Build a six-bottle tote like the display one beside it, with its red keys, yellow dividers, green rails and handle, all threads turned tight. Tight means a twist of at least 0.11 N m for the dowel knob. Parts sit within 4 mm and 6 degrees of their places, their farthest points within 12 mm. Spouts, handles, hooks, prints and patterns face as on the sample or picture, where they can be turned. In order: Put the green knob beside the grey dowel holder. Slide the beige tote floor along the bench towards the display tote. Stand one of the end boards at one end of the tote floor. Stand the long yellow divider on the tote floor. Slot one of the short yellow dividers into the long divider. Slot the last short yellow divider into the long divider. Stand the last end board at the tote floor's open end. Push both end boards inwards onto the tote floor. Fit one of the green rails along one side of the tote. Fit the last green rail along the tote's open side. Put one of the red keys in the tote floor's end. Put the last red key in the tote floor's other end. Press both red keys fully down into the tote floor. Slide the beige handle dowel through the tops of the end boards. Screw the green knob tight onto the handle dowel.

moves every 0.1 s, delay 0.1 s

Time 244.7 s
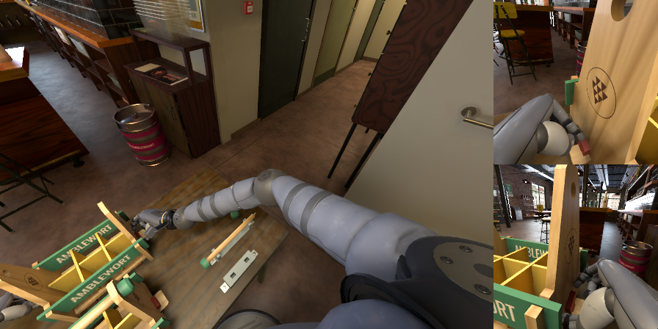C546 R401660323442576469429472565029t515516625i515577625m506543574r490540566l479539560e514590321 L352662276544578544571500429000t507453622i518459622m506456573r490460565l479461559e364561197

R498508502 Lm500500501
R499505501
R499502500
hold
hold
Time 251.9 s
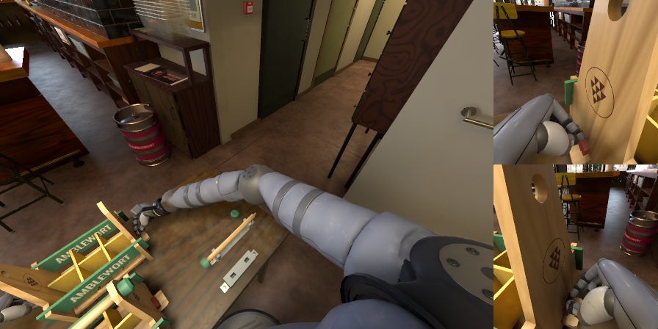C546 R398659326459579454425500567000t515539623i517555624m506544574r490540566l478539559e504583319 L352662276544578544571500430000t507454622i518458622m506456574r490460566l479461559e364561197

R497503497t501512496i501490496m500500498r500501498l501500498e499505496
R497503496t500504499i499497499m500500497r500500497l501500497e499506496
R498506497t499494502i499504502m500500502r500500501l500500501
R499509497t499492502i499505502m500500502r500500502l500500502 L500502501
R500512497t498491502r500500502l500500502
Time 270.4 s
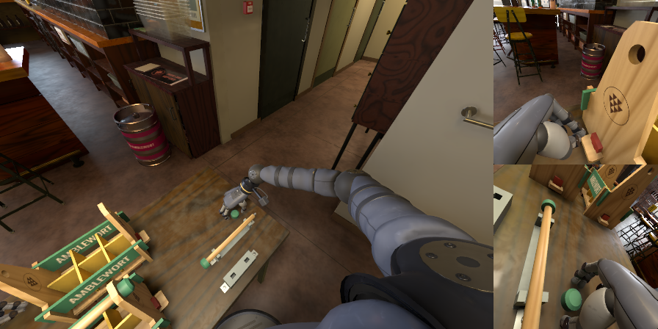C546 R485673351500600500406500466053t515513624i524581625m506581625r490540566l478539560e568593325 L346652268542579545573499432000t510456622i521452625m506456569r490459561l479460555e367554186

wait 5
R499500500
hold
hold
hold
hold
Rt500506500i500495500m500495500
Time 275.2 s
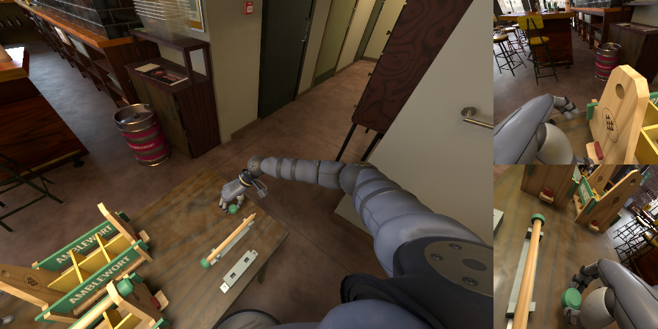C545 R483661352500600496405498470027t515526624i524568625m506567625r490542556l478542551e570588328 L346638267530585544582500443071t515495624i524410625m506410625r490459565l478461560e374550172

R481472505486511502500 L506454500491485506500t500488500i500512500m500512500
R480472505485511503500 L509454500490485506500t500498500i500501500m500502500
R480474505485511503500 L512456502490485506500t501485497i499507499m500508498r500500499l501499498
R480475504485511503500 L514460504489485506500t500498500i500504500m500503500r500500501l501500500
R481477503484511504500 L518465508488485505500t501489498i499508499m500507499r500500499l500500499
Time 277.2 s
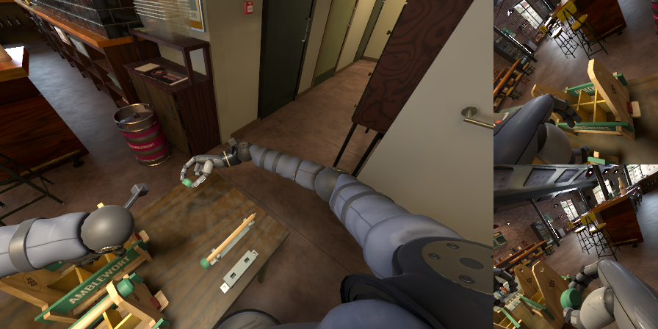C546 R448619350446534423416487553027t515526624i524568625m506567625r490542556l478542551e555594327 L414620294494600495598505480038t515480624i523427625m506427625r490459566l479461560e373558256

R496495493484507505500e504520486 L544528518500509498500e531520535
R497495493484507505500e504518485 L544528518500510498500e533519531
R497497493486506504500e503518485 L544527518500510498500e534519528
R498498494489504503500e502515487 L544527517501510498500e535518525
R499498496493503502500 L544527517501511498500e536518522
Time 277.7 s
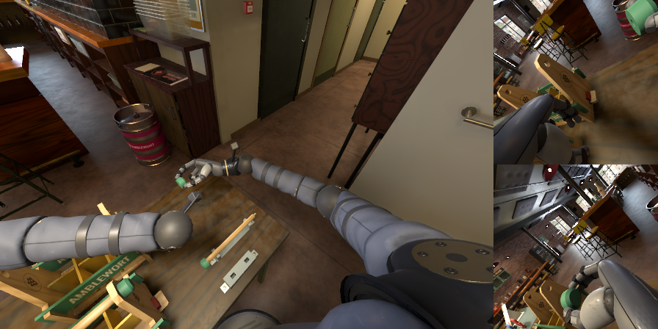C546 R446615347434506425425498566027t515526624i524568625m506567625r490542556l478542551e557604319 L438635304495600496593503463038t515480624i523427625m506427625r490459566l479461560e390569275

L544527518501512498500e537517519
L545527517501512498500e538516517
L545527517501511498500e539515515
L544526516502511498500e537516511
R500500500 L542525516502512498500e535514508
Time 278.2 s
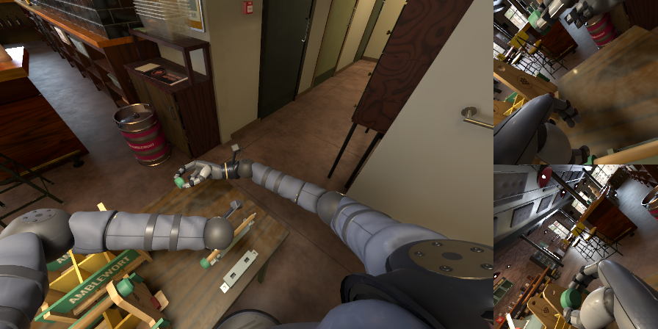C546 R445614346432500427427500568027t515526624i524568625m506567625r490542556l478542551e558607317 L462650313497600497583501445038t515480624i523427625m506427625r490459566l479461560e410578285

L536522514501511498500e529514504
L529517511501508498500e521517499
L518511506501505499500e511516496
L507504502
hold
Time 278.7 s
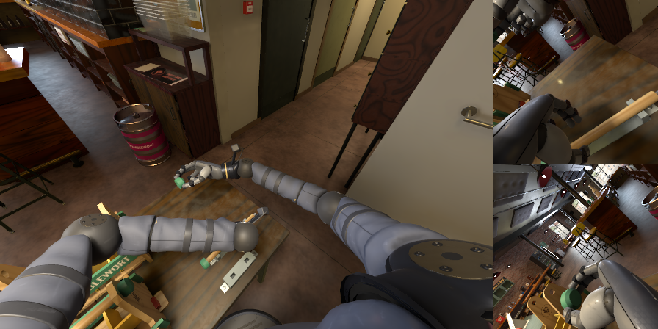C546 R445614346432500427427500568027t515526624i524568625m506567625r490542556l478542551e557607317 L480661320500600499573500432038t515480624i523427625m506427625r490459566l479461560e424586287

hold
hold
hold
R500500499
L499500500
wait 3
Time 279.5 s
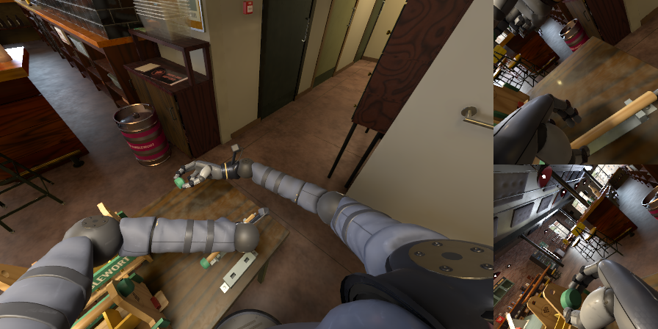C546 R445614346432501427427500568027t515526624i524568625m506567625r490542556l478542551e558607317 L480661320500600500573500432038t515480624i523427625m506427625r490459566l479461560e425587287

L501508500e500510495
L501515500e501519490
L501518500e501522487
L500515500e501519488
L500510499e500512492
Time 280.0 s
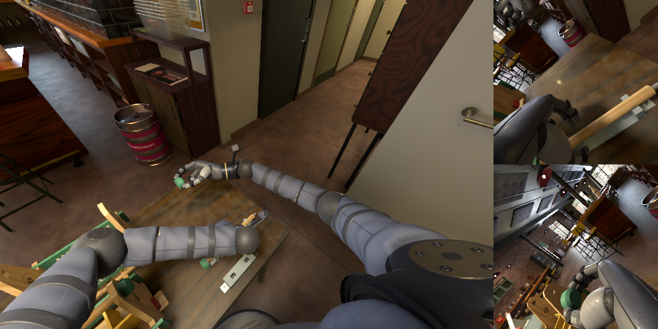C546 R445614346432501427427500568027t515526624i524568625m506567625r490542556l478542551e558607317 L480667320500600500573500432038t515480624i523427625m506427625r490459566l479461560e425593283

hold
hold
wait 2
Lt500497500i500503500m500504500
Lt500496500
Li500503500m500505500
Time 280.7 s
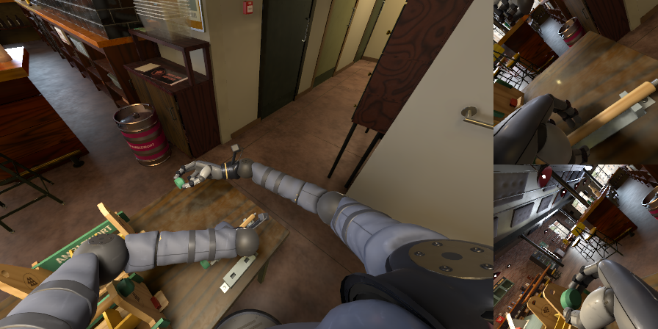C546 R445614346432501427427500568027t515526624i524568625m506567625r490542556l478542551e558607317 L480669320500600500573500432035t515478624i523428625m506429625r490459566l479461560e425596282

Lt500497500i500503500m500505500
Lt499497500i501503500m500505500
Li501503500m500505500
Lt500497500i500503500m500505500
Lt500497500i500503500m500505500
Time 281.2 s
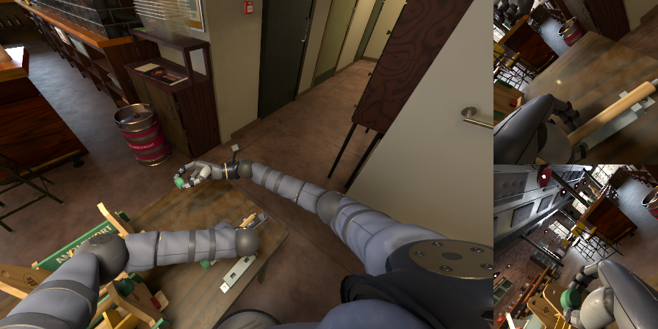C546 R445614346432500427427500568027t515526624i524568625m506567625r490542556l478542551e558607317 L480669320500600500573500432024t515474624i524433625m506436625r490459566l479461560e425596281

Lt500497500i500504500m500505500
Lt500497500m500505500
Lt500496501i500504501m500500499
Lt500496500i500504500m500499499
Lt500501500i500505500
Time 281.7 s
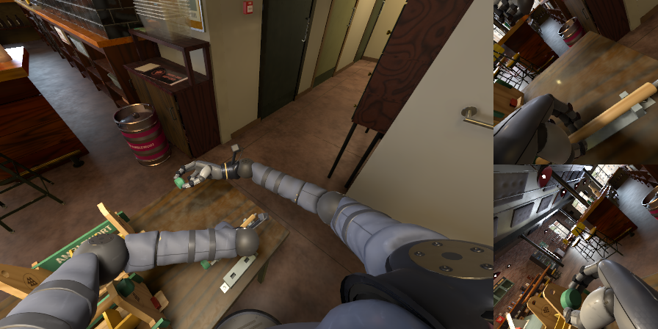C546 R445614346432500427427500568027t515526624i524568625m506567625r490542556l478542551e558607317 L480669320500600500573500432017t515470625i524438626m506439625r490459566l479461560e425596281

Rt502516496i499492498r499501500
Lt500493498i499503499m500503499
Lt501486497i499505498m500505498r500500497l500500497
Lt501483495i498507497m499507497l501500497
Lr500500497
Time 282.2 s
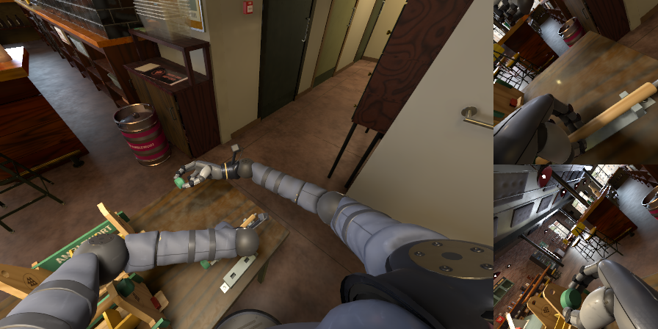C546 R445614346432501427427500568027t516526624i524568625m506567625r490543556l478542551e558607317 L480669320500600500573500432014t515468624i524440625m507439625r490459564l478461558e425596281

Lt501486496r500500497l501499498
Ll501500498
Lr500500497l500500498
Lr500500497l500500498
Le501488508
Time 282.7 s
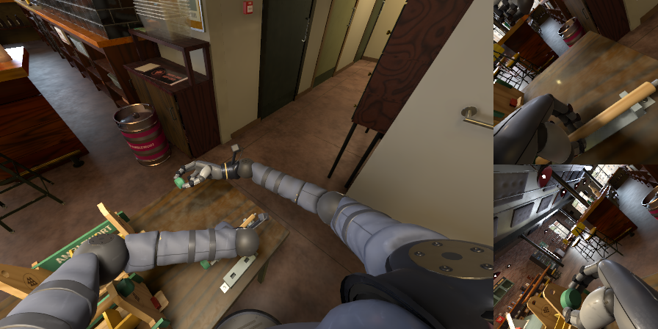C546 R445614346432501427427500568027t516526624i524568625m506567625r490543556l478542551e558607317 L480669320500600500573500432013t514468624i523440625m506439625r490460560l479460555e425596281

Lr500499497l500499498e504478515
Le507473517
Le509472516
Lr500499498l500499498e509476513
hold
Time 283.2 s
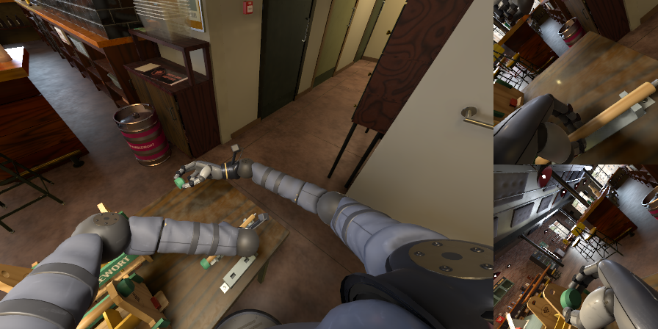C546 R445615346432500427427500568027t516526624i524568625m506567625r490543556l478542551e557607317 L480669320500600500573500432013t514468624i523440625m506440625r490459557l478459552e428586288

hold
hold
R511504505500505500500 L500487500500500499500e492501498
R524508511500510500500 L499473500e483503495
R534511516500515500500 L490463501e475498495
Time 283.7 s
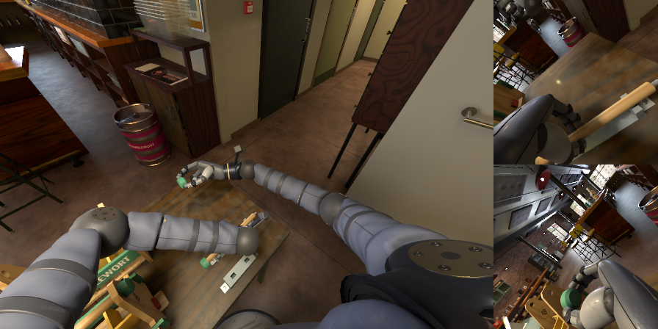C546 R448616348429501430430500571027t516526624i524568625m506567625r490543556l478542551e560607316 L481665320501600500573499432013t514468624i523440625m506440625r490458556l478458551e429583289

R539513518500517501500e531515474 L481460502501501500500e470486498
R542516520500519501500t500516496e528517469 L471459503501502500500e465475498
R541517520500519500500 L466460503500503500500e463471496
R540517520500519500500 L463461503e461470492
R537517518500518500500e514513471 L464461503500502500500e463467490
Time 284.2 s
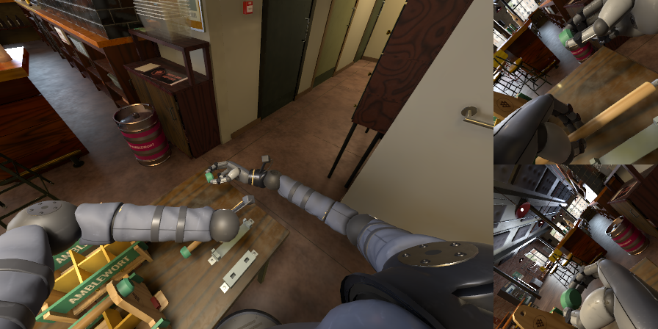C546 R469623359410501457457500590027t515526624i524568625m506567625r490543556l478542551e576613303 L467643322501600501571500429013t514468624i523440625m506440625r490458556l478458551e412574287

R531515515500514500500e506513473 L464461504500503500500e465462488
R523512511500510501500 L464461504499503500500e465463484
R512507506500506501500 L463462504499503500500e467467480
R503502501499502500500 L463462504500504500500
L463462504500504501500
